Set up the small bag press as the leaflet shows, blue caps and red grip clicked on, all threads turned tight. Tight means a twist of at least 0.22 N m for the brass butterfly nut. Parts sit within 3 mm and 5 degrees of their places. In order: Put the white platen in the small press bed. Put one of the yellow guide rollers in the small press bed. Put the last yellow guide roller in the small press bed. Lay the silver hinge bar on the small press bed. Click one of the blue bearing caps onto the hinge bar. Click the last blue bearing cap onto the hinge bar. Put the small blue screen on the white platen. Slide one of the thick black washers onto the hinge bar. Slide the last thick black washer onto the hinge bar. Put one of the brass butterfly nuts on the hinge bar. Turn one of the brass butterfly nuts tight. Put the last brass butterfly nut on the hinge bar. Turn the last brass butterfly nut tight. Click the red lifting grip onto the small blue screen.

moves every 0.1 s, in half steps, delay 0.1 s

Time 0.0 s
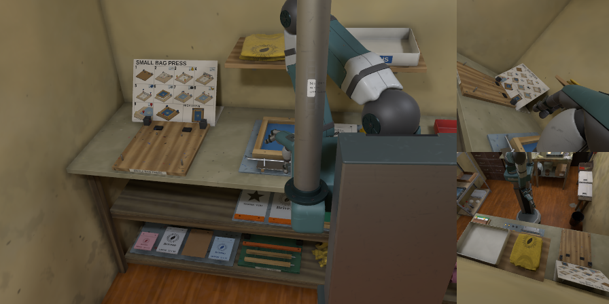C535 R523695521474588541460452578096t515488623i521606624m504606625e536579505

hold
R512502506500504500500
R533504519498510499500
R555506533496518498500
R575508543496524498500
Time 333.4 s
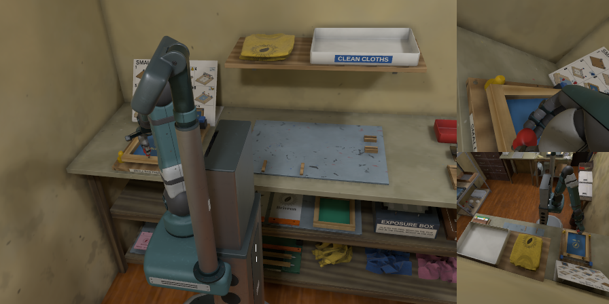C535 R399728590500600505459496591021t516527624i521564625m504563625e442620500

R500510500
R500510500
R500508500
hold
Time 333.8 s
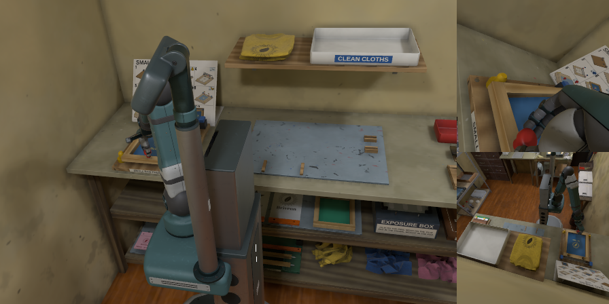C535 R399730590500600505459496591021t516527624i521564625m504563625e441621502

hold
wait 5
R498506499t503526491i499484494m501490495
R498512499t505538483i499476490m501486493
R500514500t505539482i499475489m501485493
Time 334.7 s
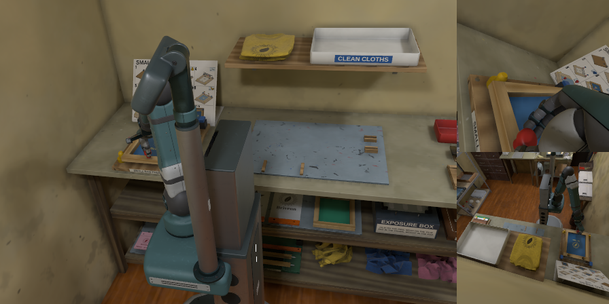C535 R399731590500600505459496591021t516528624i521564625m504563625e441621502

R500516500t505539482
R498520499i495476489
R497524501t504538482i491482492m500485494
hold
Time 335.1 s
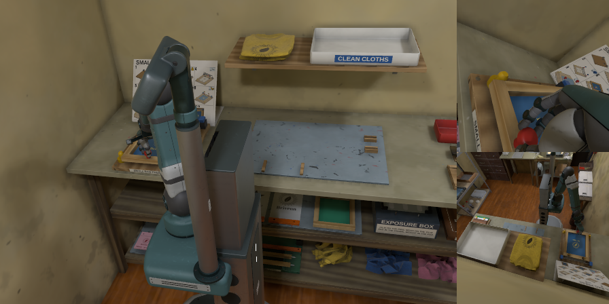C535 R399731590499600505459495591017t515529624i528559623m505564625e440621503

Ri497479491
hold
hold
R507522504
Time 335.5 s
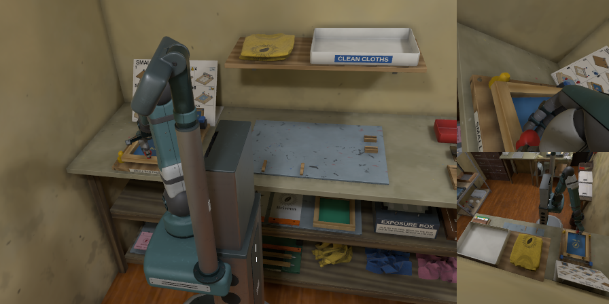C535 R398731589499600505458495591019t512528624i519561624m502564625e440621503

hold
R505520503
R502510501
R500502500499500502500
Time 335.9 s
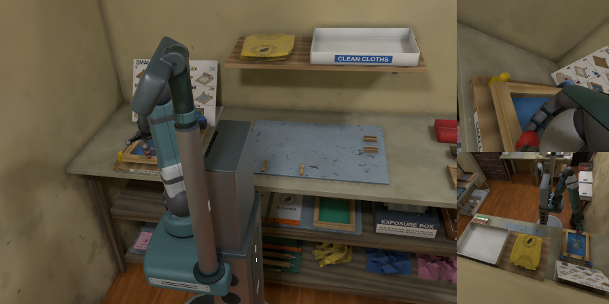C535 R398731590499600505458495591019t513528624i518561624m502563625e440621503

R498500499
hold
hold
Rt505530488i502482493m502488495
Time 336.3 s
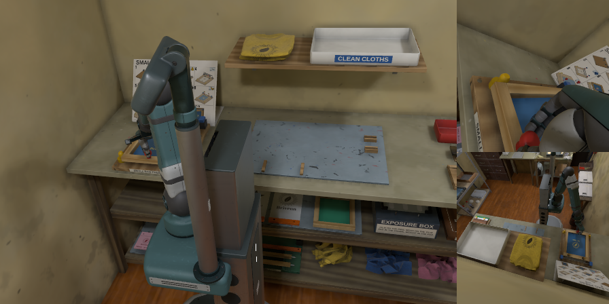C535 R398731590499600505458495591019t513528624i518561624m502564626e440621502

Rt502511497i501494498m501496498
Rt500499500i500501500m500501500
Rt500497500i499503500m499503500
Rt500495500i499505500m499504500
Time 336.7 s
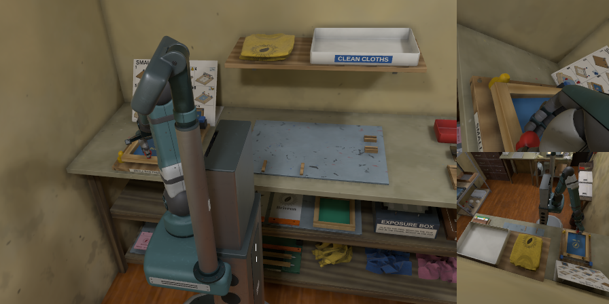C535 R398731590499600505458495591023t512526624i518563625m503565626e440621502

Rt502488500i500515500m500513499
Ri502516500m501511499
Rt502494501i502509501m502507500
Rt501499500i502501500
